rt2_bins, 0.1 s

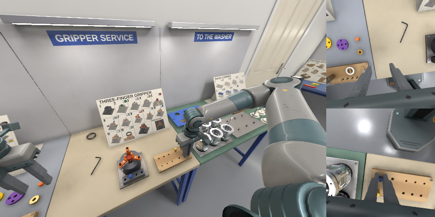R 406 -300 38, 0 0 -100, -1 100 0, 13. L 460 294 162, 0 0 -100, 0 -100 0, 54. Base. Camera 135 -37 587, 75 -34 -57, -41 -91 0

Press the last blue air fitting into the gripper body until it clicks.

0 128 140 138 128 128 137 254 128 128 128 128 128 128 147 128 128 128
